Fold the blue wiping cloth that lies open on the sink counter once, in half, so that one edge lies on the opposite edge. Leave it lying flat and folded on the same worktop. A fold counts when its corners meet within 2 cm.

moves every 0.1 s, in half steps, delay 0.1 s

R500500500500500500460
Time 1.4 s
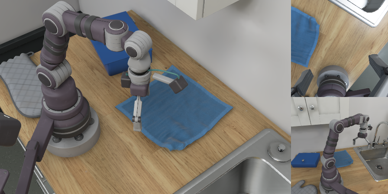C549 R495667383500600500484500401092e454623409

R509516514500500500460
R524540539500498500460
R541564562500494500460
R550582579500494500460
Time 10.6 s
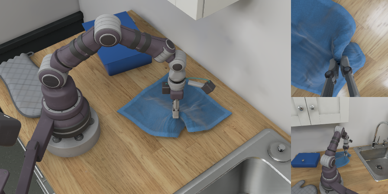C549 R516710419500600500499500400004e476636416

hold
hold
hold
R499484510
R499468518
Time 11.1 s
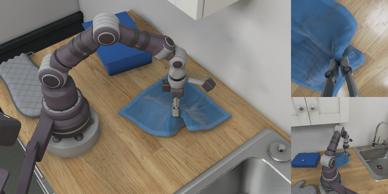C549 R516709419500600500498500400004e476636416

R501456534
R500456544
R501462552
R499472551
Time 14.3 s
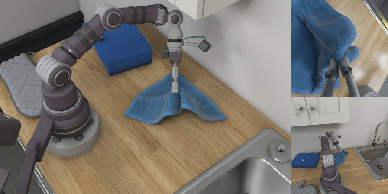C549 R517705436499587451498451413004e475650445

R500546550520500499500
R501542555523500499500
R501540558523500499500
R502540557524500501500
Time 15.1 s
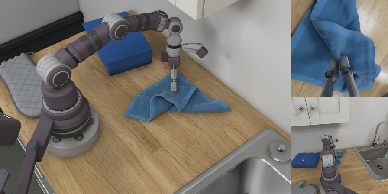C549 R517718452499596472498472404004e478657445

R502502504503500500500
hold
R500500500
hold
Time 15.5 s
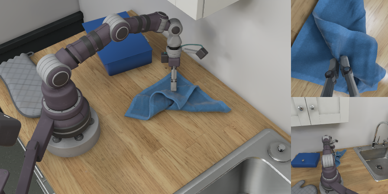C549 R517719452500597474498474403004e478657445

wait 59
R501498482494500500500
R499498463486500501500
R499498448480500501500
R499502439476500499500
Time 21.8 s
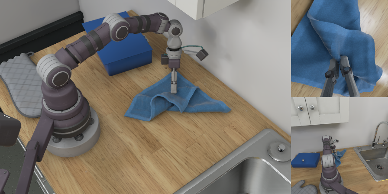C549 R517719448499595469498469405004e478656444

R499504434475500501500
R497506432475500501500
R498506435477500501500
R499508442479500499500
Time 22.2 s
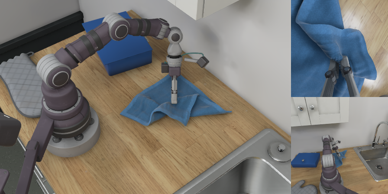C549 R517720437499590456499456410004e478656444

R500506459484500499500
hold
hold
hold
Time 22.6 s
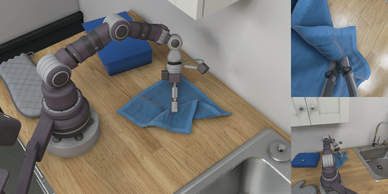C549 R517721432499587450498450413004e479656444

hold
R500500500500500500522
hold
hold
hold
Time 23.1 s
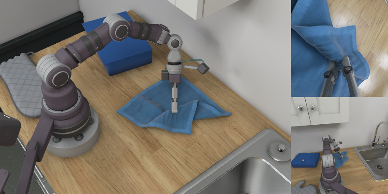C549 R517721432499587450498450413013e479656444

hold
hold
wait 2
R500498500
R501482496504496501500
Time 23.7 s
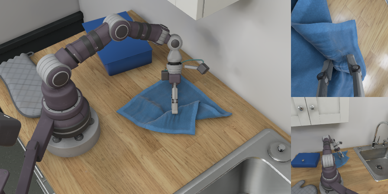C549 R517720432500587450498450413026e479656444

R504466490509490503500
R508458483514482505500
R512460478521474506509
R515468473526468508500
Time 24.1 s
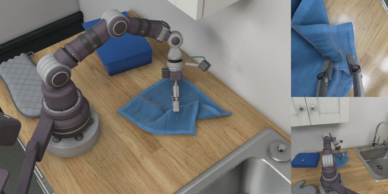C549 R518715430501590456507456410026e478649440

R517474467527466509500
R518482463527466509500
R520488461527466509500
R521494462526466508500
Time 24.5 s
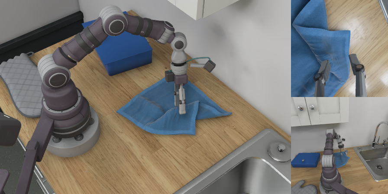C549 R521711424503596472526472408035e479642431

R520500464526466508500
R520506467529466507500
R517512470529466507500
R513518474529466507500
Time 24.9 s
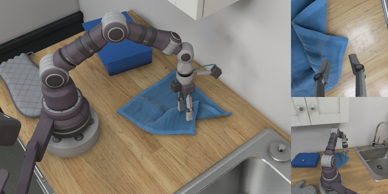C549 R524712419503599488545488411035e481642423

R509522481526468508500
R505518488519478506500
hold
hold
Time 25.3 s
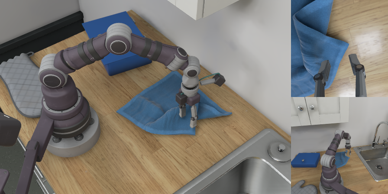C549 R525715416500600499557499418035e483645417

hold
hold
R508518497500498500500
R514538494500496500500
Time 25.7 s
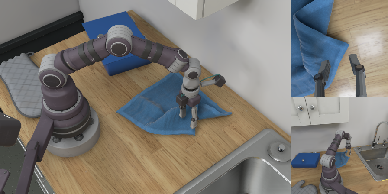C549 R525716416500600500557500418035e483646417

R518552492500494500500
R515554492500494500500
R511548494500494500500
R507538495500494500500
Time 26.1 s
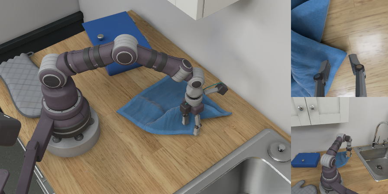C549 R528724415500600500560500420035e486653416

R504526498
R503514500500498500491
R499506504
R495504506499500499482
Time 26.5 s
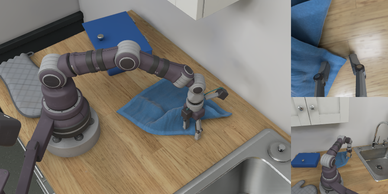C549 R528727415499600500561501421032e487656416

R493504507
R492504509499500499490
R492506509500500500491
R492506509500500500492
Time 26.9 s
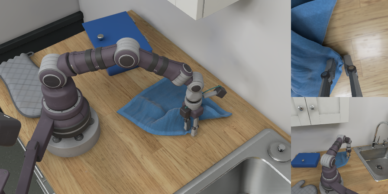C549 R527726416500600500562500421012e486654417

R493506507500500500494
hold
hold
hold
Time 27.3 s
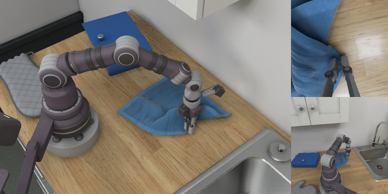C549 R527726417500600500562500421005e486653418

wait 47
R493490490500510500500
R486476479500518500500
R479466458500528500500
R472462444500534500500
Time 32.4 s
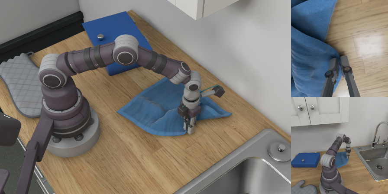C549 R525725415500600500557500418004e485650416

R468470432500538500500
R465482426500540500500
R463498422499538501500
R465508423499534501500
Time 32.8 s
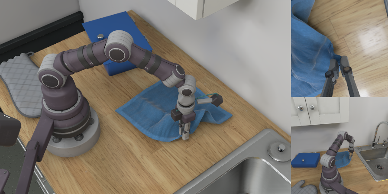C549 R520720404501600500539500408004e482644410

R466516431500528500495
R472518442500522500500
R482514461500516500500
hold
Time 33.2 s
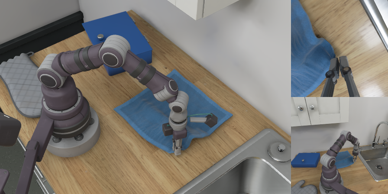C549 R515722394500600500524500403002e480644405

hold
hold
hold
hold
hold
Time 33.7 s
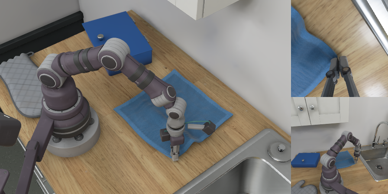C549 R514723392500600500521500402001e480645405

R499480501500490500500
R496458504500478500500
R488432513500466500500
R481414521500458500500
R469408531500454500500
